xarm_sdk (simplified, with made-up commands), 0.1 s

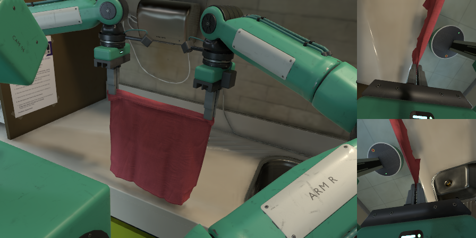R 529 -154 337, 0 0 -100, 99 -15 0, 3. L 531 132 334, 0 0 -100, -99 -14 0, 3. Camera -79 -339 606, 83 36 -42, 43 -90 8
right.set_servo_cartesian([529.1, -153.9, 336.6, 179.8, 0.1, 81.5])
right.set_gripper_position(26)
left.set_servo_cartesian([530.9, 131.7, 333.8, -179.9, -0.2, -81.7])
left.set_gripper_position(27)

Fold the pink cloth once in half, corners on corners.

right.set_servo_cartesian([519.3, -152.0, 342.4, 180.1, -0.1, 85.7])
right.set_gripper_position(33)
left.set_servo_cartesian([521.0, 133.4, 341.0, -180.1, -0.2, -85.6])
left.set_gripper_position(37)
